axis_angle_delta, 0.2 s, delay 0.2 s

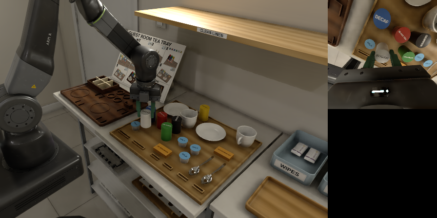R 443 -153 955, 0 0 -100, 56 -83 0, 41. Base. Camera -119 -700 1459, 66 54 -52, 65 -76 4

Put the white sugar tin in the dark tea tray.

position: 2.2 9.2 1.7; rotation: 0.41 0.84 0.35 0.1; gripper: 3.2
base: 0.0 0.0 0.0
